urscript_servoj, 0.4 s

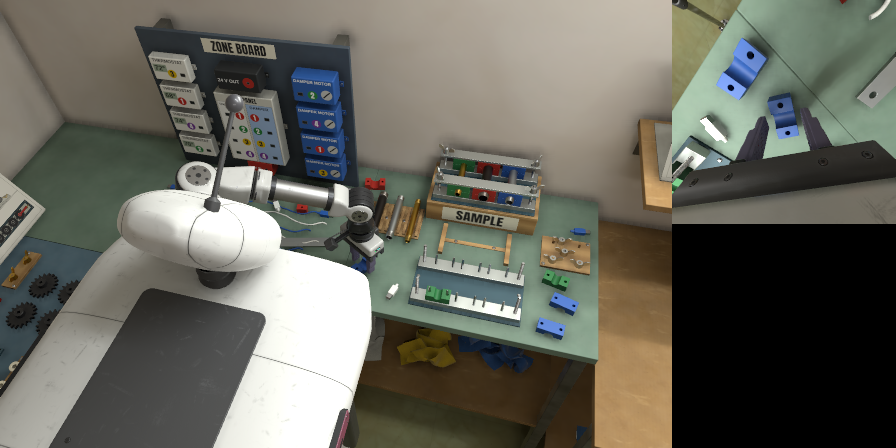R joints -51 107 102 128 83 71 -42, 610 -68 878, 0 0 -100, 53 85 0, 46. Torso joints 639. Base. Camera -185 -329 2034, 60 24 -76, 29 -95 -8
servoj([-0.8964, 1.8626, 1.7732, 2.2399, 1.4563, 1.2400, -0.7387])
rq_move(149)
set_torso([0.639])
set_base([0.000, 0.000, 0.0000])

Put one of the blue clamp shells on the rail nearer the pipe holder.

servoj([-0.8890, 1.8490, 1.8005, 2.2389, 1.4848, 1.2259, -0.7469])
